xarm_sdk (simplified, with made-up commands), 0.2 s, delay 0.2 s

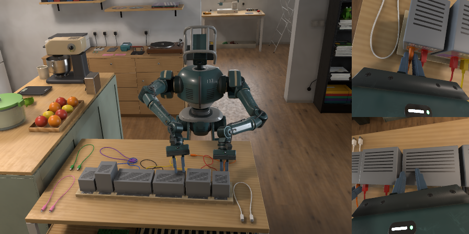R 709 -85 106, 62 13 -77, 18 -98 -2, 25. L 664 130 56, 57 -2 -82, -3 -100 0, 11. Base. Camera 1988 46 1020, -89 -10 -44, -9 100 -4
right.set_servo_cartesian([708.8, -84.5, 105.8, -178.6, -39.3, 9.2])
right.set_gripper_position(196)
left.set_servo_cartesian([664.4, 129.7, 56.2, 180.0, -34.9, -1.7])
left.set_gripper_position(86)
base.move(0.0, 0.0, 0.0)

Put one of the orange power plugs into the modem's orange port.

right.set_servo_cartesian([708.3, -85.0, 85.0, -177.6, -37.4, 8.6])
left.set_servo_cartesian([664.2, 129.8, 54.2, 179.7, -35.3, -1.2])
left.set_gripper_position(171)
base.move(0.1, 0.1, 0.0)
